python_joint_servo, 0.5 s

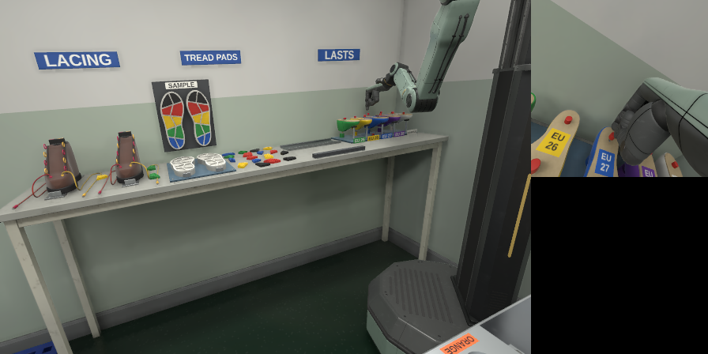R joints 76 26 93 24 -72 -19, 353 -630 983, 24 -15 -96, 58 -77 26, 0, tips 27 53 96, 23 57 149, 8 52 90, -13 49 80. Torso joints 671. Base. Camera 292 1085 1111, 38 -87 -31, -92 -38 -7
arm.servo_j([1.321, 0.454, 1.624, 0.412, -1.249, -0.326])
arm.gripper.move(0.000)
arm.move_thumb(0.027, 0.053, 0.096)
arm.move_index(0.023, 0.057, 0.149)
arm.move_middle(0.008, 0.052, 0.090)
arm.move_ring(-0.013, 0.049, 0.080)
torso.move(0.671)
base.move(0.000, 0.000, 0.000)

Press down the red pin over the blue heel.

arm.servo_j([1.331, 0.455, 1.604, 0.411, -1.229, -0.332])
arm.move_thumb(0.027, 0.053, 0.097)
arm.move_index(0.023, 0.058, 0.149)
arm.move_ring(-0.013, 0.048, 0.080)
